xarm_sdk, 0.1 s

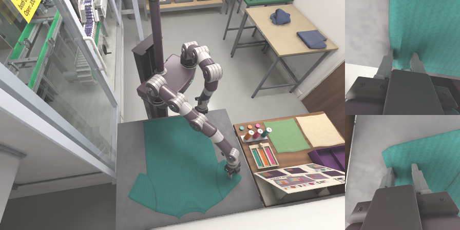R 693 -249 152, 35 -11 -93, -31 -95 0, 40. L 291 19 148, 1 0 -100, -72 -69 0, 40. Base. Camera 512 -666 1302, -30 42 -85, 82 57 -1
right.set_servo_cartesian([692.8, -249.0, 152.3, -179.8, -21.6, -18.2])
right.set_gripper_position(363)
left.set_servo_cartesian([290.5, 18.9, 148.3, -179.9, -0.4, -46.3])
left.set_gripper_position(358)
base.move(0.0, 0.0, 0.0)

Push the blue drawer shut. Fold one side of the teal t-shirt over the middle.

right.set_servo_cartesian([691.0, -252.3, 148.9, -180.0, -21.0, -18.1])
right.set_gripper_position(336)
left.set_servo_cartesian([288.4, 17.2, 145.7, -179.9, -0.3, -46.3])
left.set_gripper_position(332)
